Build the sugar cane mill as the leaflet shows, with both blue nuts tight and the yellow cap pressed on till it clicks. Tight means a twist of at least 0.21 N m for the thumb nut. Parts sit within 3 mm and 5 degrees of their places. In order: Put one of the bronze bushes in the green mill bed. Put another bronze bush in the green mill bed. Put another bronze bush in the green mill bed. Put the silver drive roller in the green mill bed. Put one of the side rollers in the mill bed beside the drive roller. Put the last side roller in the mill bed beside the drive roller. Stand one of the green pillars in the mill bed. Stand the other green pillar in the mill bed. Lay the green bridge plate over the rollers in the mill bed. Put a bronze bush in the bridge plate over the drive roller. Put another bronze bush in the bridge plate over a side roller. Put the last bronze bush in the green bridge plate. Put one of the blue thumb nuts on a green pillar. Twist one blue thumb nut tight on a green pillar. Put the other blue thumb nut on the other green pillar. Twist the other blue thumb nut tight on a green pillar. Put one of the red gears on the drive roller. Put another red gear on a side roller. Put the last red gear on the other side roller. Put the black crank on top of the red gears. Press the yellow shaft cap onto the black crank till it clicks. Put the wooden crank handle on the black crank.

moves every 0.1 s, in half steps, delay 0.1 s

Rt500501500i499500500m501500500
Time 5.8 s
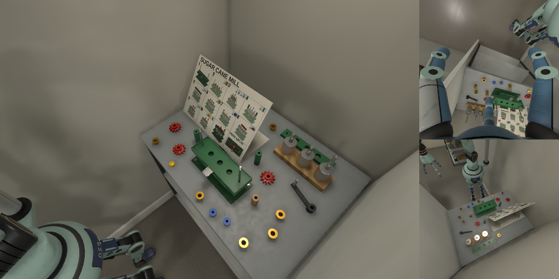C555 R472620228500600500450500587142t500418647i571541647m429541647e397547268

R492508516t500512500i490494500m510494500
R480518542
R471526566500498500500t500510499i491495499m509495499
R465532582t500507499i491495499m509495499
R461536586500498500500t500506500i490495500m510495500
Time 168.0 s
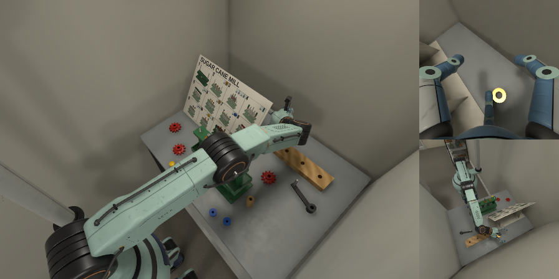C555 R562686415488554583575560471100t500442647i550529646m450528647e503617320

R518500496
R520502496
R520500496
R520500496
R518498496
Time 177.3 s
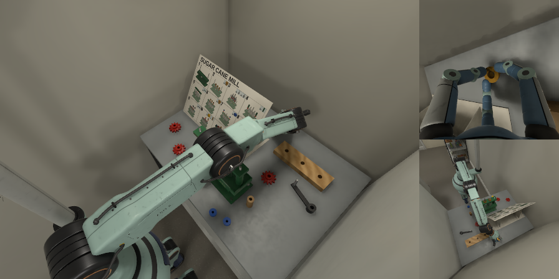C555 R572696409510581558487559420023t500486642i521507646m479506646e500617324

R494406468500496500500
R492400464498490500500
R492396464498488500500
R488394462498486500500
R484396458496486502500
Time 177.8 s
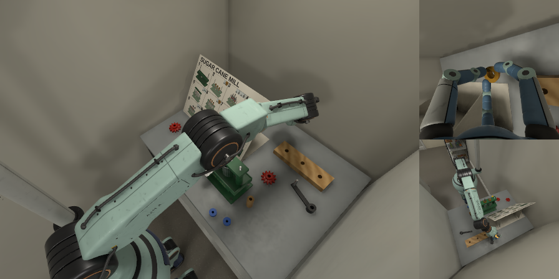C555 R570670400507581559493559420023t500486642i521507646m479506646e498594318

R480396456496486502500
R473400452498484500500
R469406450500484500500
R457416444498486502500
R443430439498486502500
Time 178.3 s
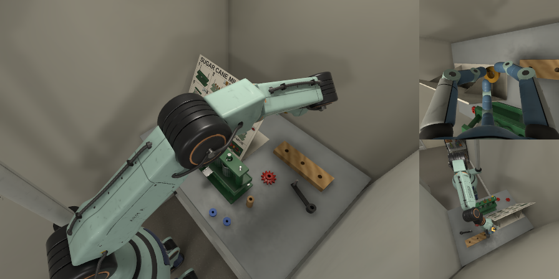C555 R563646388500581558503558419023t500486642i521507646m479506646e491574309

R427454435498486500500
R415476433498486500500
R411488433498486502500
R411492431498484502500
R411496431500484502500
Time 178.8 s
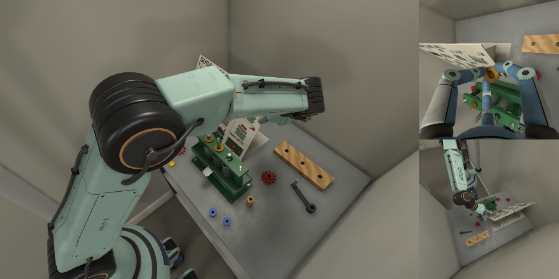C555 R541635369493582557514558419023t500486642i521507646m479506646e476553297

R411498431500484502500
R413500429498486502500
R415504427498486502500
R419510431500486502500
R429516439500486500500
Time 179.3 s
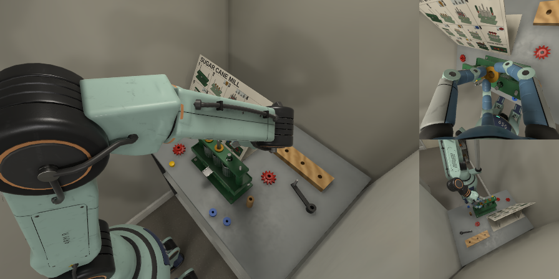C555 R517635350485581557524558422023t500486642i521507646m479506646e460541286

R456524460498490500500
R480530482498494502500
R496522494
R500508498
hold
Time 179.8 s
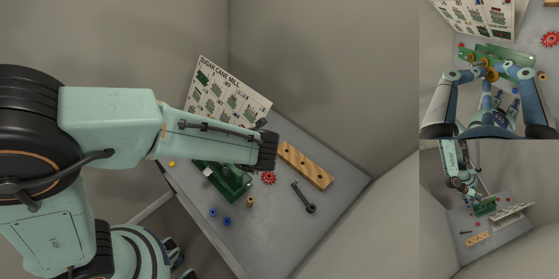C555 R509640343482581556528558424023t500486642i521507646m479506646e455538283

hold
hold
hold
R498504502
R496508502500500498500
R496510502498500498500
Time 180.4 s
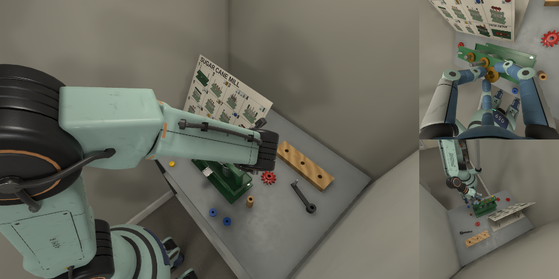C555 R508641343482581555528558424023t500486642i521507646m479506646e455539283

R498510502498500498500
R498510500
R498510500
R500510500
R500510500
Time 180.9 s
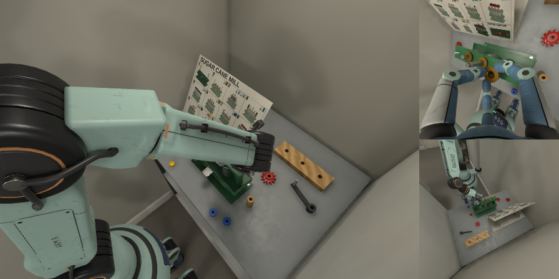C555 R508644343483582555529557423023t500486642i521507646m479506646e456539283

R500510500
R500510500
R500510500
R500510500
R500510500
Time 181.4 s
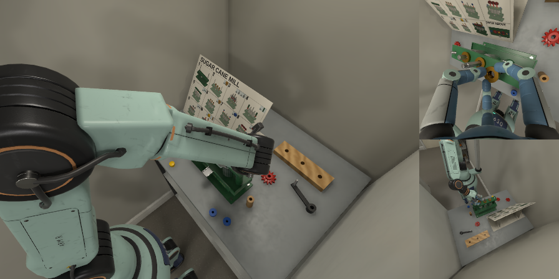C555 R508647343483582555529557423023t500486642i521507646m479506646e457540284

R500510500
R500510500
R500510502
R500510502
R500510500
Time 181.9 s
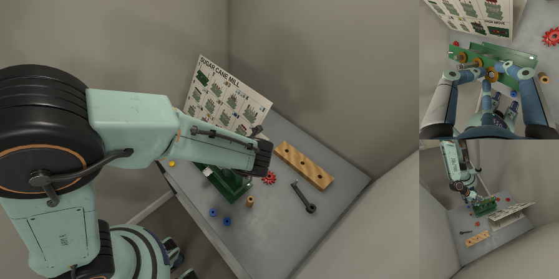C555 R508650343483582555529557423023t500486642i521507646m479506646e459540285

R500512500
R500512500
R500510500
R500508500
R500506500
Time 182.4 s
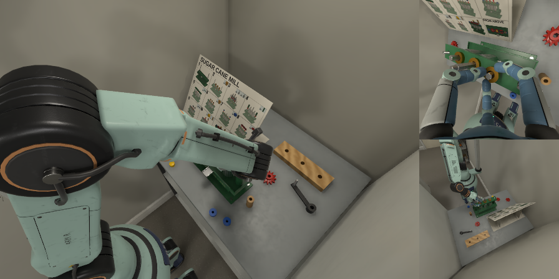C555 R508653343483582555529557423023t500486642i521507646m479506646e461541286

Rt500501500
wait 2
Rt500501500i493498498m507499498
R502496500t500500499i499500500m501500500
R502478500t500498500i502501500m498501500
R500458500t500499500i500500499m500500499
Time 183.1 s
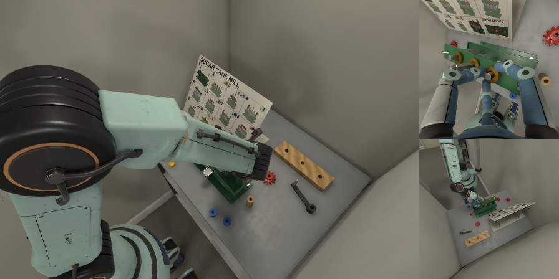C555 R508653343483582555529557423024t500485643i522507646m478506646e461541286

R500452494t500497500i501501499m499501499
R498458486500498498500t500491502i504504500m496505500
R496478464494486488500t500490503i504506501m496507501
R489500438490472478500t500491503m498506501
R487522420486462474500t500495502i501504501
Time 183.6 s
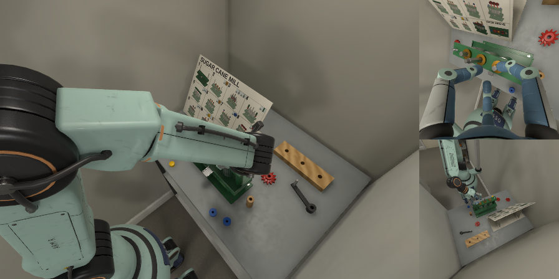C555 R508643339484584552535555424036t500477644i525511646m475510646e454538282

R487538414482454470500t500497501m500502501
R489548414480450470500
R487556418480450472500t500499500m500501500
R489566424478450476500t500499500
R489574432476450478500
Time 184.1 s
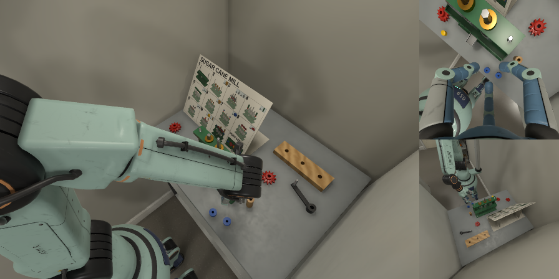C555 R504654316490593534575530441042t500471646i525514647m474514647e450536278

R491584450476448480500
R496592466476446480500
R498600480476446484500
R498598490476450486500
R496580498482464490500
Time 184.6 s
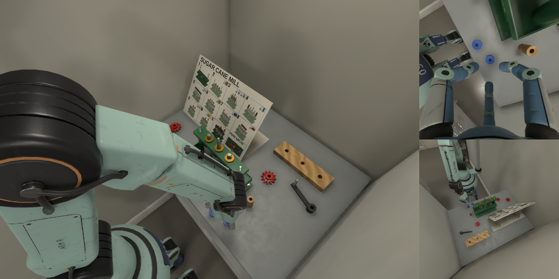C555 R503677303496599510598506481043t500471646i525515647m474515647e462541284

R496560502490478494500
R498532500496490498500
R500510500498496498500
R500500500
R500500500500500500500
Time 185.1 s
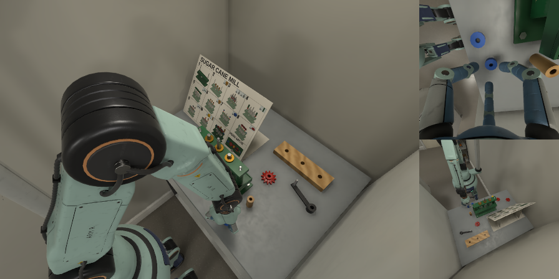C555 R503691303500600500600500500043t500471646i525515647m474515647e472548291

R500500500
hold
R500504500
R506522500
R510542500500502500500
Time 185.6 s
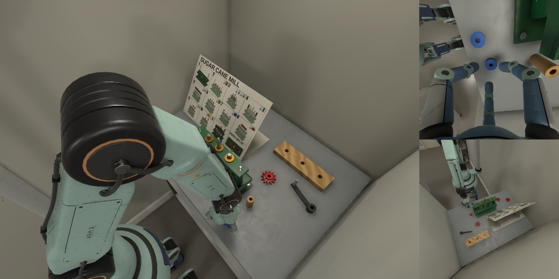C555 R503691303500600500600500501043t500471646i525515647m474515647e472548291

R508550500
R502544498
R500526498
hold
hold
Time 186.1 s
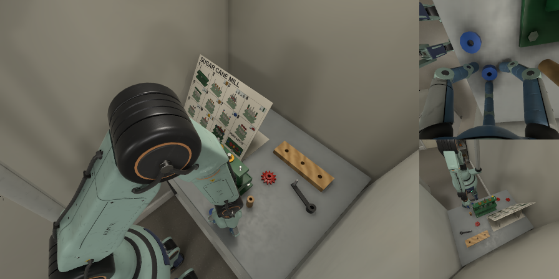C555 R504702302500600500600500500043t500471646i525515647m474515647e481556294

Rt500505500i495497500m505497500
Rt500512500i489494500m510494500
Rt500512500i489494500m510494500
Rt500502499i496498498m504498498
Rt500507496i489493494m511494494
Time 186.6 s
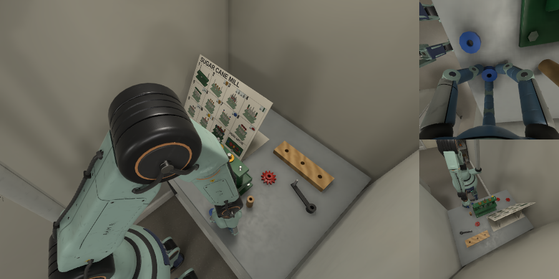C555 R504701302500600500600500500026t500480647i518511648m482510647e481556294

Rt500514492i481489488m519490489
Rt500517492i479488487m521489488
Rt500511495i486492492m514492493
Ri486492493
Rm513492493
hold
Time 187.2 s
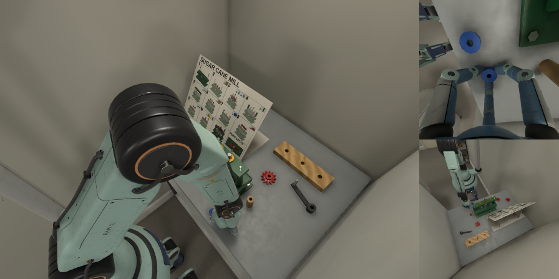C555 R504702302500600500600500500024t500480645i517510646m483509646e481556294

R500496500500498500500
R500472500500486500500
R500446502500472500500
R498428502500454500500
R498420502500436500500t500511495i485491492m515492492
R498418502500428500500t500513494i483489490m517491491
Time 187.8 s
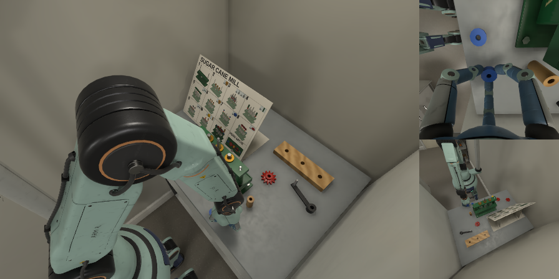C555 R504691303500600500598500521024t500480645i517510646m483509646e473549291

R498420504498426500500t500515493i481488489m519489489
R498418508498426502500i480488488m520489489
R498418512498426502500
R498418514500426500500
R494420516500426500500
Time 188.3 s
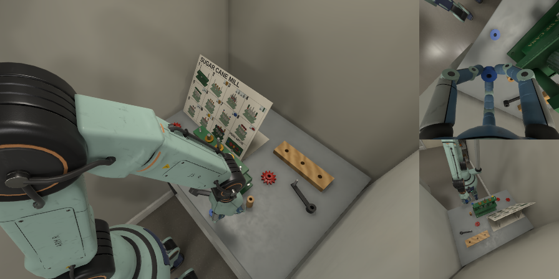C555 R504668304500600500562500579023t500480645i517509646m484509645e454538283

R492422522500426500500
R490426530500428502500
R488434542500428502500
R485442552500426500500
R479452562500426500500t500516492m518488489
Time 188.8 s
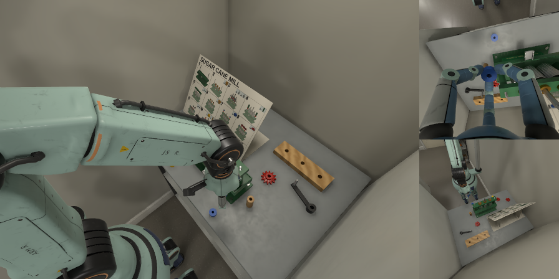C555 R501648311500600500497500600023t500480645i518509646m484510645e440534278

R477460568500426500500
R479468572500426500500
R481474574500428502500
R479480578500428502500
R479484580502426500500
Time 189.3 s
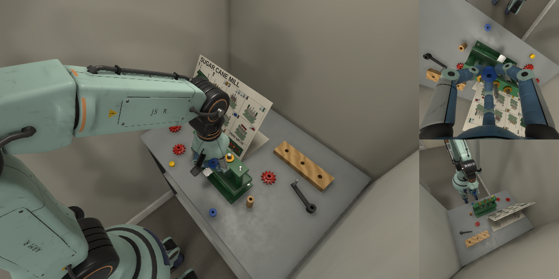C555 R495637330500600500433500574023t500480645i517509646m483509645e438534279

R479492578502428500500
R481496574502432500500
R488500546502458500500
R496500516502486502500
Rt500513494i483490490m516490491
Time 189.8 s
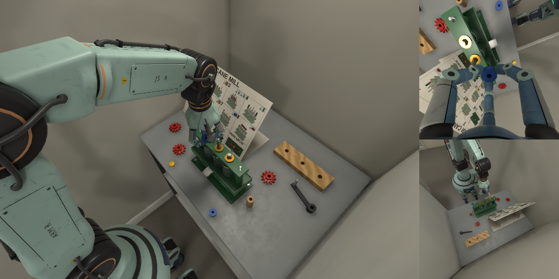C555 R490635349500600500403500523023t500480645i517509646m483509645e442536287

Rt500510496i486492493m512492494
Rt500511495
hold
R494502518500484500500i487491493m513493493
R485508550500454498500
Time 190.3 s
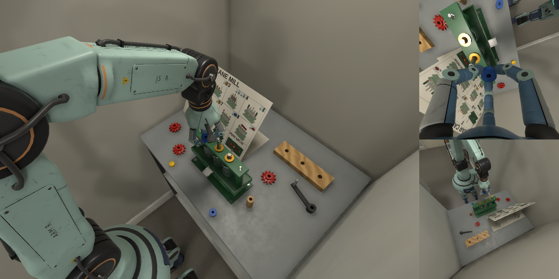C555 R490635349499600500403499522024t500480646i517510646m483509646e442536287

R479514572500432498500
R475522578500426500500t500512494i485491492m514492492
R475530572502428500500t500514494i483490491m516490491
R477536568502428500500t500516492i481489489m518489489
R481538554502440500500i480488488m519489489
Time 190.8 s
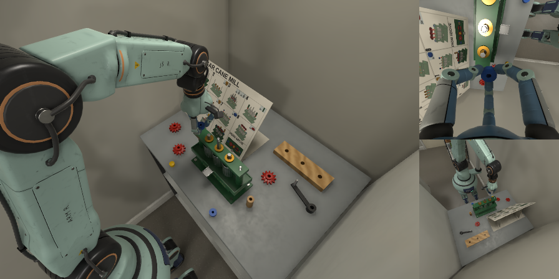C555 R485639366500600500406500466023t500480646i517509646m483509646e446540298

R488540530502462500500
R496532510502480500500
R500514502t500514494i483490491m516490491
R500502500t500511495i487492493m512492493
hold
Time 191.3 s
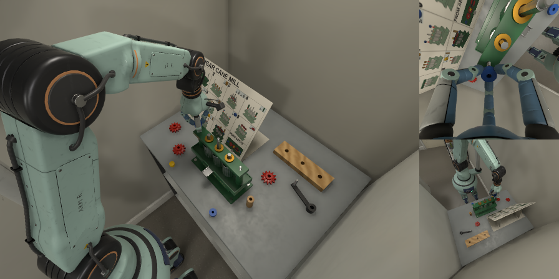C555 R482648374500600500422500437023t500480645i517509646m483509645e448544306

hold
R502502500
R502506498
R504508498498500498500
R504508498
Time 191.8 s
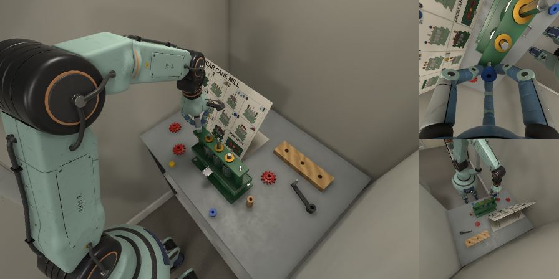C555 R483648374500600501422500437024t500480646i517509646m483509645e448544306

R502510500
R502510500
R500510500
R500510500
R500510500
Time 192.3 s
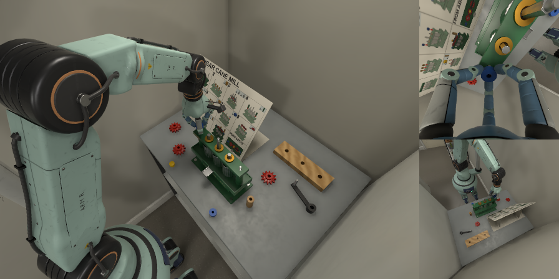C555 R483651374501600500422500437024t500480646i517509646m483509645e449544307

R500510500
R500510500
R500508500
R500508500
R500510500
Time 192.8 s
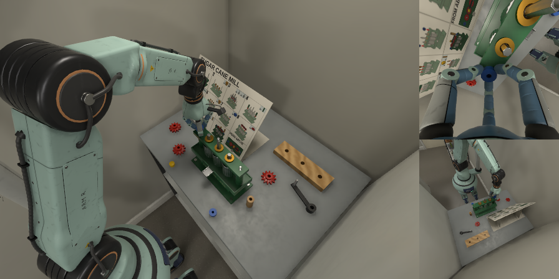C555 R483653374501600500422500437024t500480646i517509646m483509645e450545308

R500508500
R500500500t500513494i484490491m515491492
Rt500514493
hold
Rm516490492
